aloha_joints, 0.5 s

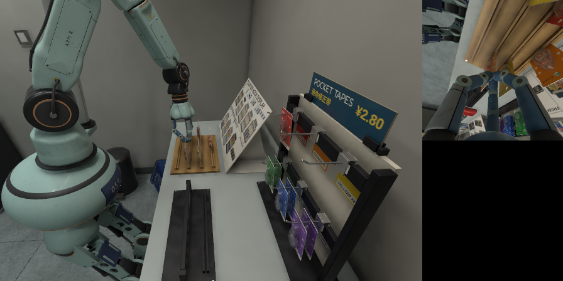R joints -31 19 128 -30 33 57, 328 143 108, 7 -20 -98, 100 0 7, 0, tips 0 -8 147, 6 4 146, -5 4 146. Torso joints 287. Base. Camera 400 -563 530, 3 85 -53, 100 -5 -2
[-0.536, 0.339, 2.228, -0.523, 0.577, 1.002, 0.00, 0.000, -0.008, 0.147, 0.006, 0.004, 0.146, -0.005, 0.004, 0.146, 0.287, 0.000, 0.000, 0.000]

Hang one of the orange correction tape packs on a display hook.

[-0.546, 0.224, 2.208, -0.437, 0.700, 0.906, 0.06, 0.000, 0.008, 0.137, -0.011, -0.006, 0.133, 0.014, -0.008, 0.132, 0.287, 0.000, 0.000, 0.000]
